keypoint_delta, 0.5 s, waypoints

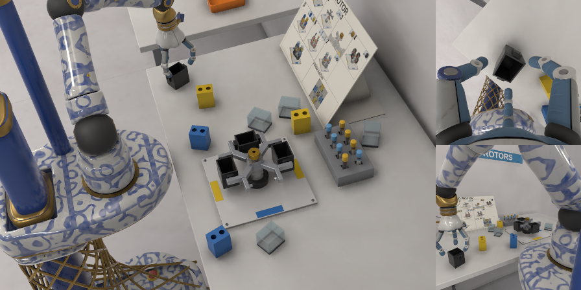R -291 1377 1654, 0 100 0, 63 0 -78, 79, tips 0 -47 146, 42 24 146, -41 24 147. Base. Camera 2358, -8 73 68, 99 11 0

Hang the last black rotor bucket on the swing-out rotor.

R500509500510499487489500512t500510500i491495500m509495499 B500500500
